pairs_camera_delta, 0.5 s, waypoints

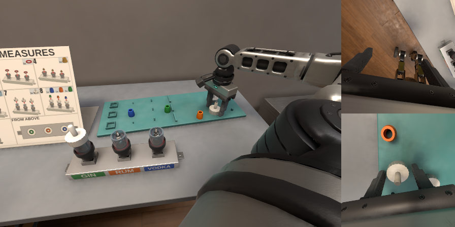R 178 -20 600, 0 76 65, -51 -56 65, 60. L -473 73 76, 0 76 65, 68 -48 56, 110. Base. Head -47 41. Camera 1284, 0 -76 -65

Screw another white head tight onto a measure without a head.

R: position x=+0 y=-1 z=-1 rotation rx=+0.0 ry=+0.0 rz=+0.1 grip=-21 | base forward=+0 left=+0 turn_left=+0.0
